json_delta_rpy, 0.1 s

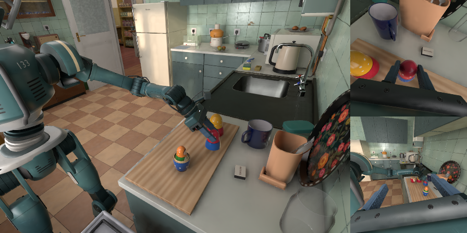R 328 -82 383, 18 98 -7, 95 -16 26, 110. L 633 376 91, 68 17 -71, 24 -97 0, 42. Camera 821 -163 514, -47 71 -52, 85 53 -4

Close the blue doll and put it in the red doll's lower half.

{"left": {"position": {"x": -6.4, "y": -15.1, "z": 16.5}, "rotation": {"roll": -0.1, "pitch": 0.0, "yaw": -0.8}, "grip": 0.27}}
